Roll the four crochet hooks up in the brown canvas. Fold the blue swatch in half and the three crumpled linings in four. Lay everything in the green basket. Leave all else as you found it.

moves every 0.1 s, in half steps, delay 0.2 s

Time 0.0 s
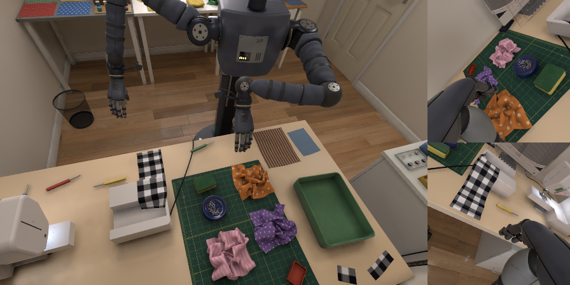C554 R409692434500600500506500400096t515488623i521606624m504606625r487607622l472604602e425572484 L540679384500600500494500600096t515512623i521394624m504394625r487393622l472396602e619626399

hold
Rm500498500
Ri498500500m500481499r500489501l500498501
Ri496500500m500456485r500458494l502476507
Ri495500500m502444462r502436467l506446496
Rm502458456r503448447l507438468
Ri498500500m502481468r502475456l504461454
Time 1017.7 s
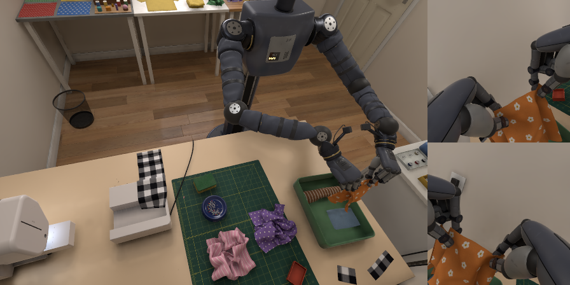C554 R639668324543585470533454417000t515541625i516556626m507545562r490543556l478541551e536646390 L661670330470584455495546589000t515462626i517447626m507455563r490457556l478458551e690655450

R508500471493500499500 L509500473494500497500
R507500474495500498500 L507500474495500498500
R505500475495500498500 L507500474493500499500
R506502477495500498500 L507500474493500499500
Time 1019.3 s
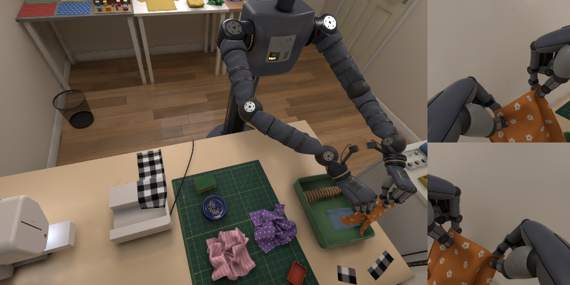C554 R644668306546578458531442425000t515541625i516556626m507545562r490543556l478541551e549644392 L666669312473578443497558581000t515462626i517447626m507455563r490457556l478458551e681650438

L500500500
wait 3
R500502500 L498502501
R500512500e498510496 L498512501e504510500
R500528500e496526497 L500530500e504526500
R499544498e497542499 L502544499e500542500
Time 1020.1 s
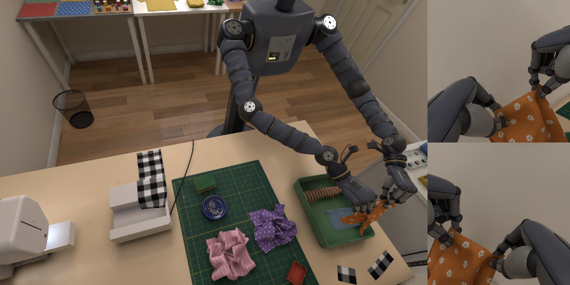C554 R644669306546578458531442425000t515541625i516556626m507545562r490543556l478541551e549645391 L665670312473578443497558581000t515462626i517447626m507455563r490457556l478458551e681651438

R500554500e501548502 L502554499e498548501
R500554500e502550504 L500556500e498548501
R500548500e501548502 L498548501e498546501
R498544501e501546502 L498544501e498546501
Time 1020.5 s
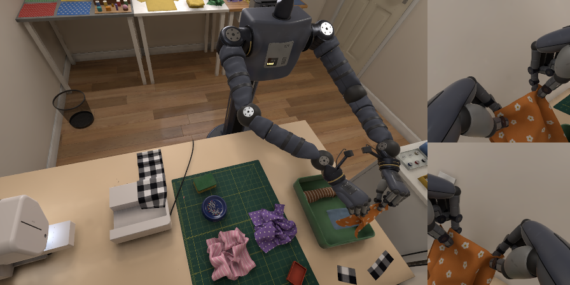C554 R644679306546578458531442425000t515541625i516556626m507545562r490543556l478541551e549654392 L666680312474578443497558581000t515462626i517447626m507455563r490457556l478458551e681660438

R498542501e500542500 L500542500e500544500
R500540500e500542500 L500540500e500542500
R500536500e499540498 L500536500e503540501
R501526502e496534497 L501526502e504536500
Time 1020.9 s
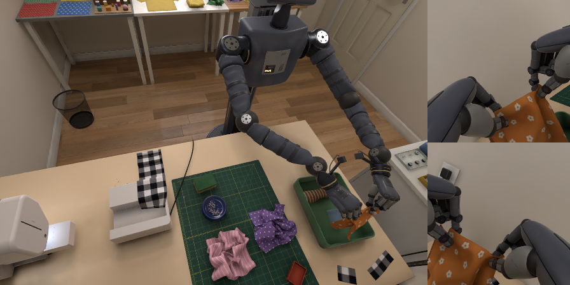C554 R643689306546578458531442425000t515541625i516556626m507545562r490543556l478541551e549664392 L665690312473578443497558581000t515462626i517447626m507455563r490457556l478458551e681670438

R500510500e498516496
L500500500
hold
hold
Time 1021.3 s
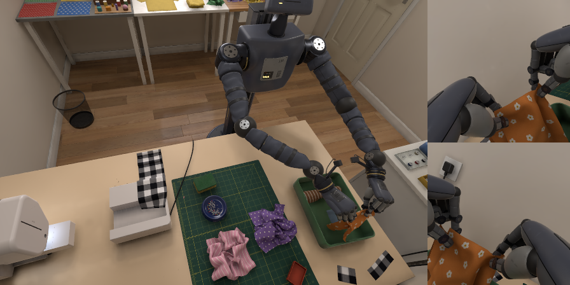C554 R644693306546578458531442425000t515541625i516556626m507545562r490543556l478541551e548668391 L666694312473578443497558581000t515462626i517447626m507455563r490457556l478458551e682674438

hold
hold
R500502496497500499500 L502504495497500499500
R503504492495500498500 L503506489495500498500
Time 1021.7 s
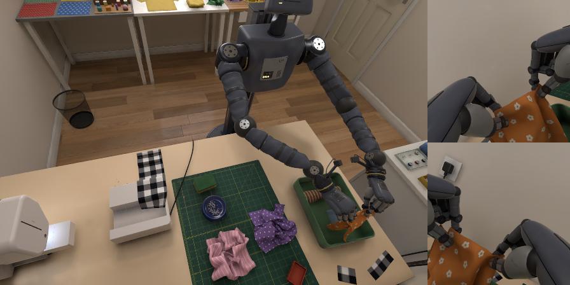C554 R644693306546578458531442425000t515541625i516556626m507545562r490543556l478541551e548668391 L666694312473578443497558581000t515462626i517447626m507455563r490457556l478458551e681674438

R502508487495500498500 L504508487495500498500
R504508487495500498500 L502508487495500498500
R504508487493500499500 L502510487492500497500
R503508489492500497500 L504512487492500497500
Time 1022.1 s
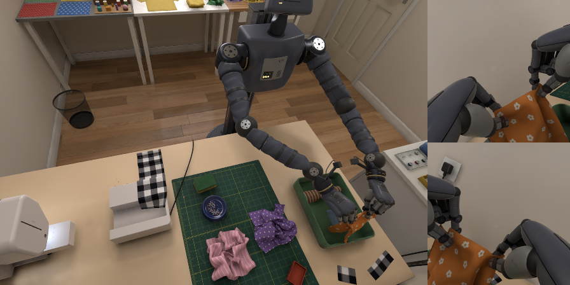C554 R644694304547577456530439427000t515541625i516556626m507545562r490543556l478541551e551669392 L666696310474576441497561579000t516462626i517447626m507455563r490457556l478458551e678675436

R503510492492502497500 L502512487492500497500
R500514491492502497500 L502512490492500497500
R502516495495500498500 L502516495
R502514495 L502516495497498499500
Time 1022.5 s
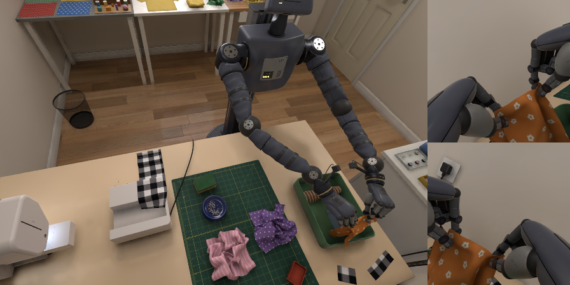C554 R645696301547574452529435430000t515541625i516556626m507545562r490543556l478541551e554671394 L667697307475573437498565576000t516462626i517447626m507455563r490457556l478458551e674676434

R501514497497500499500e512500505 L502518495
R499518498e512502505 L501518497497500499500
R499520498e514504509 L501518497
R502518499e514504510 L500518500
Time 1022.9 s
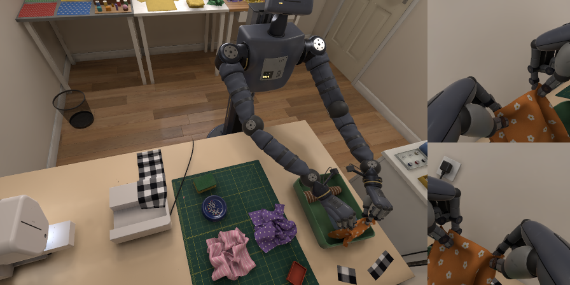C554 R645699300548572449529433432000t515541625i516556626m507545562r490543556l478541551e559672397 L667701305476572435498567574000t516462626i517447626m507455563r490457556l478458551e669677432

R500512504e501504502 L500512504
R496510509e484506495 L498510510503500501500
R492506515503500501500e470510491 L497506515504500500500
R491508523505500502500e463512490 L494508523504500500500
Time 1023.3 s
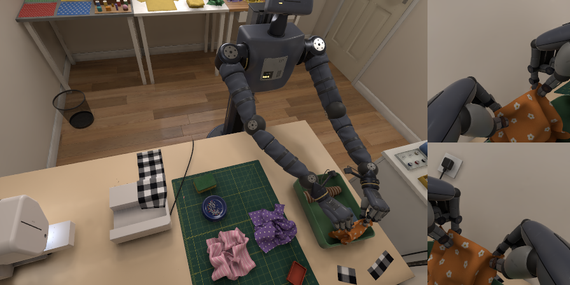C554 R645703300548572450529433432000t515541625i516556626m507545562r490543556l478541551e560673397 L667705306476571434499568574000t516462626i517447626m507455563r490457556l478458551e667678432

R494508528505500502500 L492510529505500502500
R495510530505500502500 L491508530505500502500
R494508528507500501500 L491508527505500502500e539502527
R492510524508500503500 L492510524508500503500e536494522
